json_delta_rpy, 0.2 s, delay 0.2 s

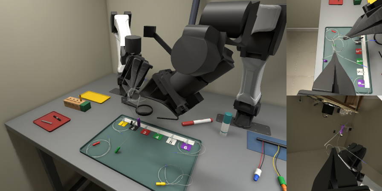R 402 -27 203, 81 58 -6, -54 71 -45, 0. L 434 35 243, 5 -68 -73, -98 12 -18, 0. Camera 751 217 422, -77 -44 -46, -49 87 -1

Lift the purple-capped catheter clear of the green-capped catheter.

{"right": {"rotation": {"roll": 0.2, "pitch": 0.1, "yaw": -0.1}}}
